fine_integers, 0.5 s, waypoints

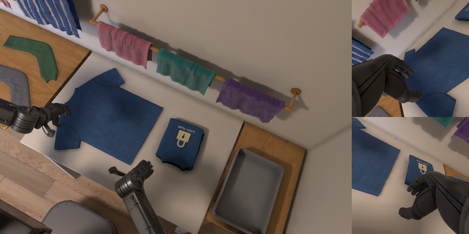R 440 -251 936, -4 21 -98, 97 -24 -9, 39, tips 13 14 104, 18 65 106, 3 65 105, -10 66 102, -23 68 92. L 466 92 1024, 0 0 -100, -100 0 0, 40, tips 13 -13 104, 18 -65 106, 3 -66 105, -10 -66 102, -23 -67 92. Base. Camera 240 -426 1999, 41 12 -90, 44 -89 8
44006,-25142,93602,-23281,-18131,-1443,3928,1269,1354,10437,1764,6548,10562,340,6536,10512,-1043,6602,10231,-2307,6776,9187,46573,9204,102363,-22214,22208,41,3965,1274,-1330,10437,1764,-6547,10560,346,-6564,10529,-1041,-6592,10224,-2303,-6715,9188,0,0,0

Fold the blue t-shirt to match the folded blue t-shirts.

47662,-15838,91196,-22508,-22428,-529,3940,1287,1358,10441,1761,6563,10563,338,6584,10535,-1045,6585,10228,-2290,6806,9197,46564,9292,102366,-22215,22212,47,3958,1296,-1358,10442,1760,-6567,10562,345,-6578,10533,-1044,-6574,10221,-2297,-6700,9189,-6,23,1
